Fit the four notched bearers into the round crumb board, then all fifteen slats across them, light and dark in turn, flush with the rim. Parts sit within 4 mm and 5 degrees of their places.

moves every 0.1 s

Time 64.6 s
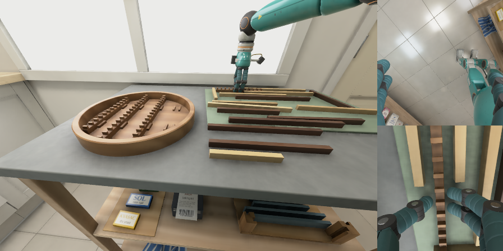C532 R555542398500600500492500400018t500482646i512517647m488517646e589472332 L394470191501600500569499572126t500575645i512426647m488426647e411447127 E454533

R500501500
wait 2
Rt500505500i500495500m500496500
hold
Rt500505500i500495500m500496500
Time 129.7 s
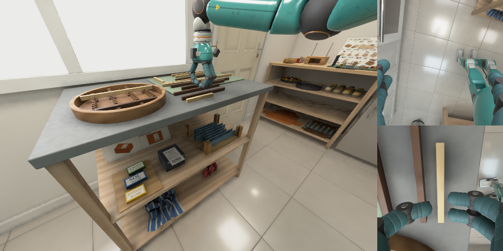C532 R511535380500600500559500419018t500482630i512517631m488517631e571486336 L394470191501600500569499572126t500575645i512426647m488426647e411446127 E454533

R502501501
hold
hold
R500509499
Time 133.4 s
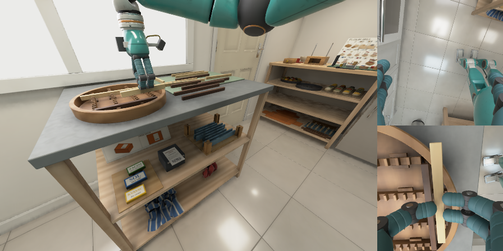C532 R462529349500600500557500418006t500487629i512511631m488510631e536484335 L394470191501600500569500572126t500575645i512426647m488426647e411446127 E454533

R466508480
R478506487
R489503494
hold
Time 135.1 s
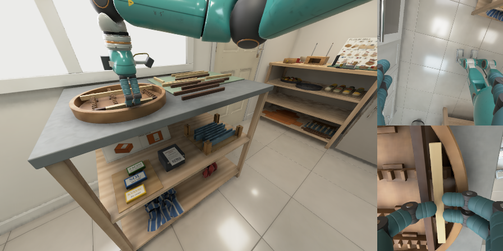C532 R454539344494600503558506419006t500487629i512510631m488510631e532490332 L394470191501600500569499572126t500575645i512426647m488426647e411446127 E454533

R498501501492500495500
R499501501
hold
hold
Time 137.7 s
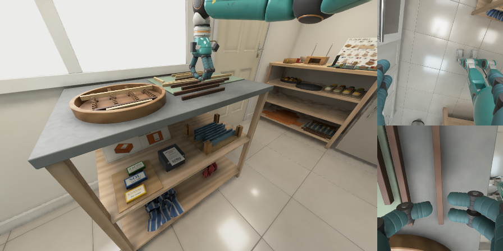C532 R513532391499600500558500419017t500482630i512517631m488517631e566479338 L394470191501600500569499572126t500575645i512426647m488426647e411446127 E454533

R520513516501501499500
R509507507
hold
hold
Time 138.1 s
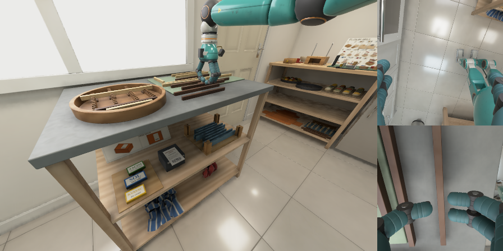C532 R518535395500600500557500418017t500482630i512517631m488517631e567479338 L394470191501600500569499572126t500575645i512426647m488426647e411446127 E454533

R500500500
R500502500
R500509500
R500517500
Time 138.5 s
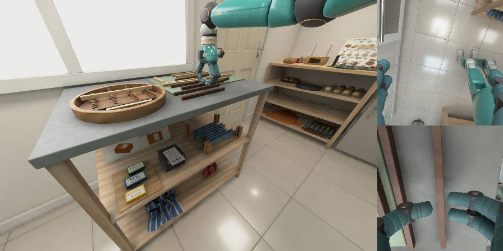C532 R518538395500600500557500418017t500482630i512517631m488517631e567480338 L394470191501600500569499572126t500575645i512426647m488426647e411446127 E454533

R500520500
R500519500
R500515500
R500509500
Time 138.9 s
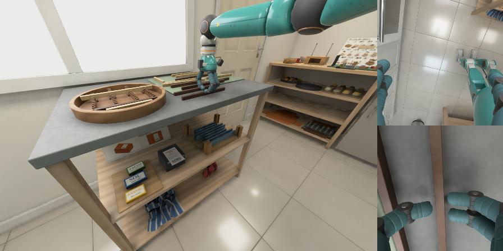C532 R518545395500600500557500418017t500482630i512517631m488517631e566483337 L394470191501600500569499572126t500575645i512426647m488426647e411446127 E454533

R500504500
hold
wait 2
Rt500506500i500495500m500494499
hold
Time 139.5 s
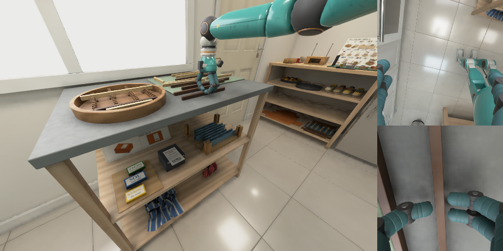C532 R518546395500600500557500418015t500483630i512516631m488516631e566484337 L394470191501600500569499572126t500575645i512426647m488426647e411446127 E454533

Ri500495500
Rt500503500i500495500m500495500
Rt500503500i500495500m500495500
Rt500499500i500499500m500499500
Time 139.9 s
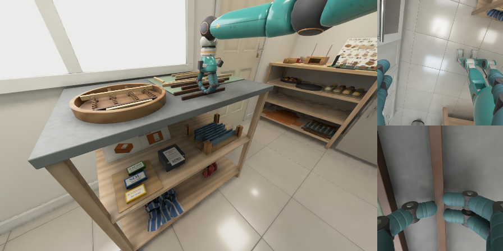C532 R518546395500600501557500418006t500488630i512511631m488511631e566484337 L394470191501600500569499572126t500575645i512426647m488426647e411446127 E454533

Rt500501498i500499499m500499499
Rt500503496i500497497m500498497
Rt500505496m500497497
Rm500497498
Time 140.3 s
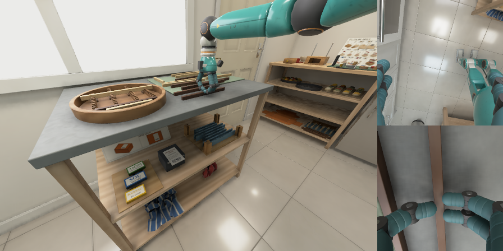C532 R518546395500600500557500418006t500487629i512511630m488511630e566484337 L394470191501600500569499572126t500575645i512426647m488426647e411446127 E454533

R499499500i500496498m500496498
R499497500
R500492500
R500486500
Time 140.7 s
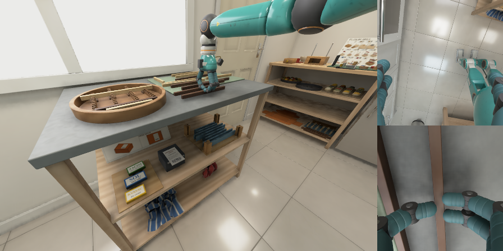C532 R518544395500600500557500418006t500487629i512511630m488511630e566483337 L394470191501600500569499572126t500575645i512426647m488426647e411446127 E454533

R497475498
R491461495
R479460489
R464471481
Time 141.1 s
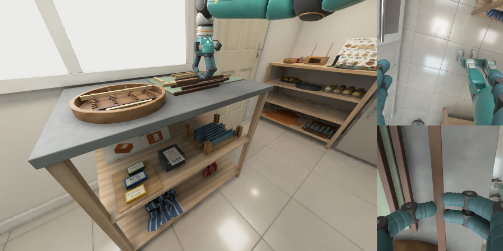C532 R512529391500600501557501418006t500487629i512511630m488511630e565477338 L394470191500600500569499572126t500575645i512426647m488426647e411446127 E454533

R453486475
R449494473
R449499473
R448500473e465508498
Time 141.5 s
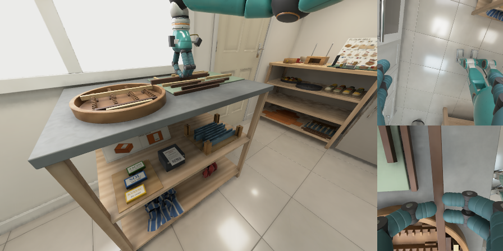C532 R490526380500600501557501418006t500487629i512511630m488511630e554478338 L394470191501600500569499572126t500575645i512426647m488426647e411446127 E454533

R449500473
R448500472
R449501473
R449503472
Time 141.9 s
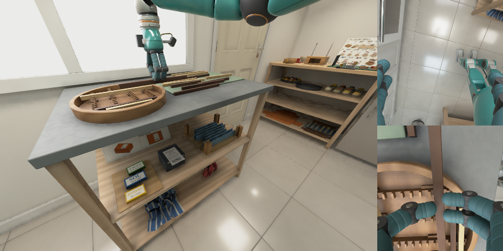C532 R468527367500600500557500418006t500487629i512511630m488511630e537480336 L394470191501600500569500572126t500575645i512426647m488426647e411446127 E454533

R450506473
R451509474
R458510478
R470509485
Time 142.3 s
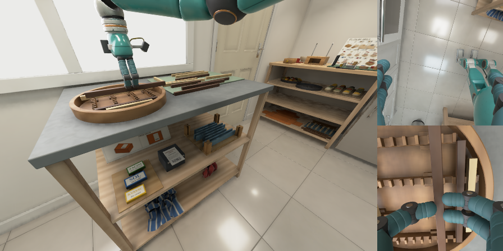C532 R449530357500600500557500418006t500487629i512511630m488511630e519480329 L394470191501600500569499572126t500575645i512426647m488426647e411446127 E454533

R484506491
R494502496500499501500
hold
hold
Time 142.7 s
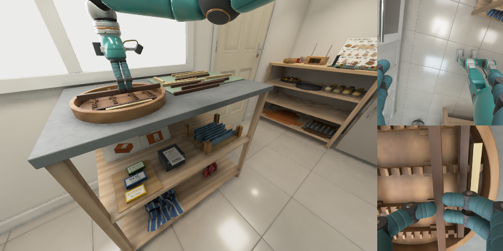C532 R446531355499600500558501418006t500487629i512511630m488511630e515480327 L394470191501600500569499572126t500575645i512426647m488426647e411446127 E454533

hold
R500507500504500502500
R500513500507500504500
R501514500507500504500
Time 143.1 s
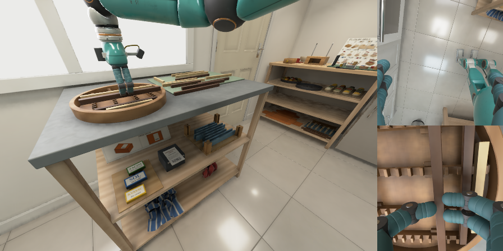C532 R446535355496600507558508419006t500487629i512511630m488511630e518482328 L394470191501600500569499572126t500575645i512426647m488426647e411446127 E454533

R501511500505500503500
R501509499
R500506500
R501503499
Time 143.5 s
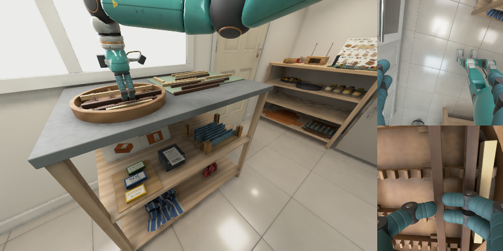C532 R446538355494599510558512419006t500487629i512511630m488511630e521485329 L394470191501600500569499572126t500575645i512426647m488426647e411446127 E454533

R501502498499500500500
R500501500495501497500
R499502502491500493500
R498503501492500495500
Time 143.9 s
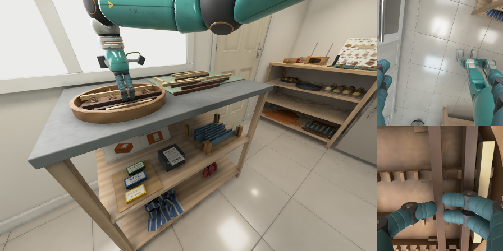C532 R446539355500600501558501418006t500487629i512511630m488511630e517484327 L394470191501600500569499572126t500575645i512426647m488426647e411446127 E454533

R499503500497500498500
hold
hold
hold
R500501500
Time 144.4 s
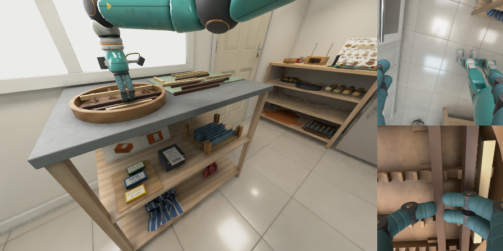C532 R446540355501600500558500418006t500487629i512511630m488511630e515483326 L394470191501600500569499572126t500575645i512426647m488426647e411446127 E454533

hold
hold
R500499500t500502499i500498499m500498499
Rt500501500i500499500m500499500
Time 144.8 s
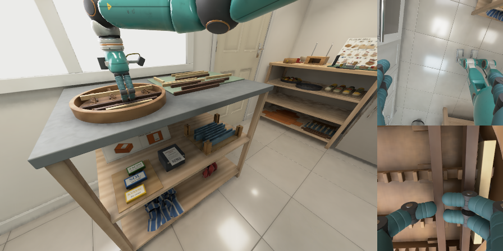C532 R446540355501600500558500418006t500487629i512511630m488511630e515484326 L394470191501600500569499572126t500575645i512426647m488426647e411446127 E454533

R500497500t500498500i500502500m500502500
R500494500t500497500i500503500m500503500
R500488500t500495500i500506500m500506500
R500482500t500495500i500507500m500506500
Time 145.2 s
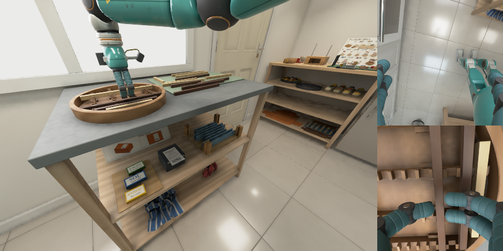C532 R446537355501600500558500418012t500484629i512513631m488513630e515482326 L394470191501600500569499572126t500575645i512426647m488426647e411446127 E454533

R500477500t500496500m500505500
R500477500
R500482500
R500488500
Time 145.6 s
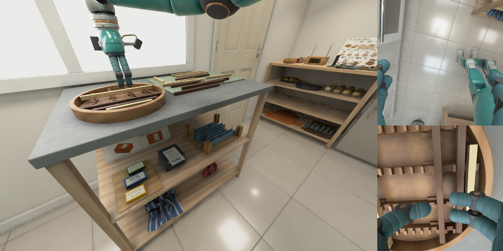C532 R446528355500600500558500418021t500481629i512519631m488518630e515478327 L394470191501600500569499572126t500575645i512426647m488426647e411446127 E454533

hold
R500499500
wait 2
B500499501
B500497503
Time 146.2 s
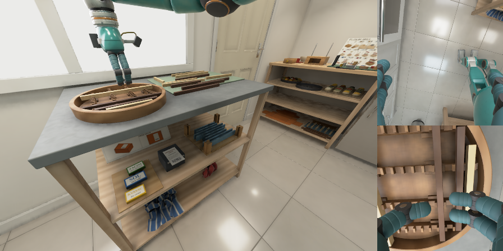C532 R446527355501600500558500418021t500480629i512519631m488518630e515477327 L394470191501600500569499572126t500575645i512426647m488426647e411446127 E454533

B500494505
B500491508
B500488511
B500485514
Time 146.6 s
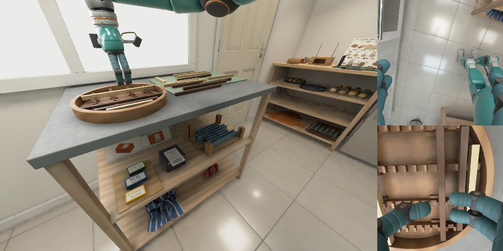C532 R446527355501600500558500418021t500480629i512519631m488518630e515477327 L394470191501600500569499572126t500575645i512426647m488426647e411446127 E454533

B500482516
B501479519
B501476522
B501474524
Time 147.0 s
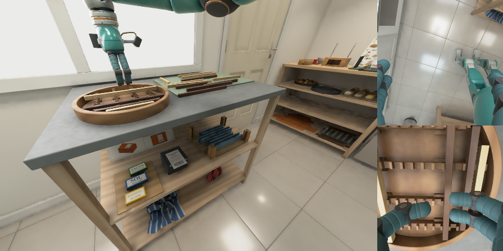C532 R446527355501600500558500418021t500480629i512519631m488518630e515477327 L394470191501600500569499572126t500575645i512426647m488426647e411446127 E454533

B500472525
B501470527
B501468529
B501466531
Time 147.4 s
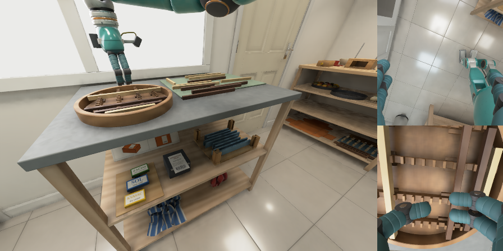C532 R446527355501600500558500418021t500480629i512519631m488518630e515477327 L394470191501600500569499572126t500575645i512426647m488426647e411446127 E454533

B501465533
B501463534
B501462534
B501461535
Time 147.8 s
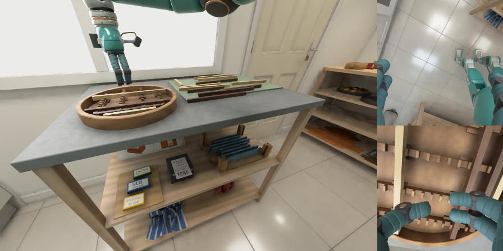C532 R446527355501600500558500418021t500480629i512519631m488518630e515477327 L394470191501600500569499572126t500575645i512426647m488426647e411446127 E454533

B502461536
B502461536
B502461536
B501461536
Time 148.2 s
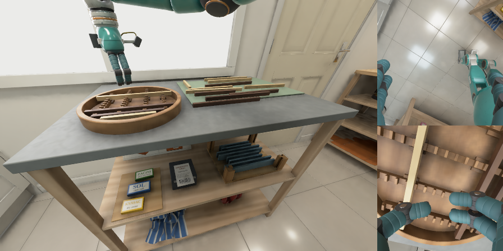C532 R446527355501600500558500418021t500480629i512519631m488518630e515477327 L394470191501600500569499572126t500575645i512426647m488426647e411446127 E454533

B501461536
B501461535
B501462534
B501464533
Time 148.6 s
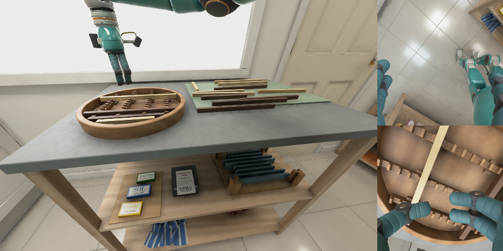C532 R446527355501600500558500418021t500480629i512519631m488518630e515477327 L394470191501600500569499572126t500575645i512426647m488426647e411446127 E454533

B501465532
B501467530
B501469529
B501471527
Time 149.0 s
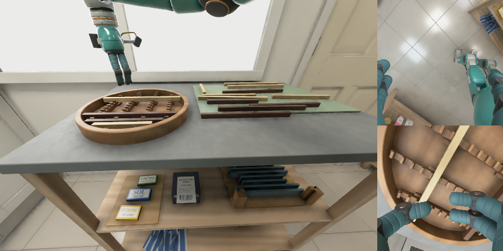C532 R446527355501600500558500418021t500480629i512519631m488518630e514477327 L394470191501600500569499572126t500575645i512426647m488426647e411446127 E454533

B501473525
B501475523
B501478520
B500480518
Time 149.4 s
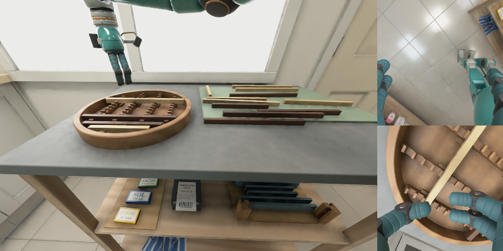C532 R446527355501600500558500418021t500480629i512519631m488518630e514477328 L394470191501600500569499572126t500575645i512426647m488426647e412446127 E454533

B500483515
B500486513
B500489510
B500492507
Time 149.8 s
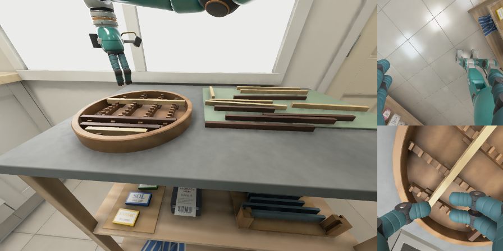C532 R446527355501600500558500418021t500480629i512519631m488518630e515477327 L394470191501600500569499572126t500575645i512426647m488426647e411446127 E454533

B500496504
hold
hold
hold
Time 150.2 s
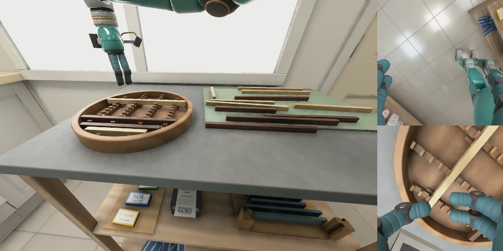C532 R446527355501600500558500418021t500480629i512519631m488518630e515477327 L394470191501600500569499572126t500575645i512426647m488426647e411446127 E454533

hold
R502500501t500502500i500499500
R509500504500497500500t500503500m500499500
R520500508500494500500t500504499i500497499m500498499
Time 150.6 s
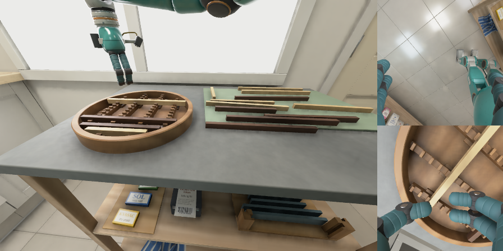C532 R447527355501600500559500419019t500482629i512518631m488518630e516477328 L394470191501600500569499572126t500575645i512426647m488426647e411446127 E454533

R535500514500489500500t500501500i500499500m500499500
R548499520500485500500t500502499i500498499m500498499
R555499523499484500500t500499501i500500501m500499501
R556500523499483500500
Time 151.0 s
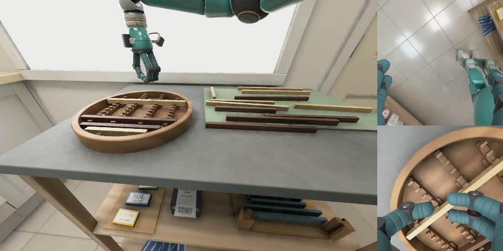C532 R466526364500600501574500432015t500484629i512516630m488516630e535478335 L394470191501600500569499572126t500575645i512426647m488426647e411446127 E454533

R556500523500483500500m500500501
R556499522500483500500t500499500
R557499523500483500500
R557500523499483500500
